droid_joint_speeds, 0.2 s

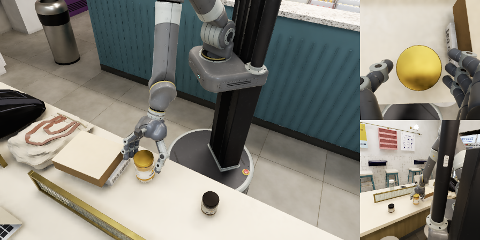R joints -29 34 14 128 39 -12 53, 463 354 839, 34 30 -89, 66 -75 0, 101, tips 0 -64 176, 30 60 178, 0 60 178, -30 60 178. Torso joints 755. Camera 513 939 1574, -22 -70 -68, -96 28 2

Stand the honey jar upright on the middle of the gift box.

[0.08, 0.15, 0.09, -0.03, -0.05, -0.14, 0.07, 0.37, 0.000, 0.008, 0.000, 0.000, 0.002, 0.000, 0.000, 0.002, 0.000, 0.000, 0.002, 0.000, 0.000]
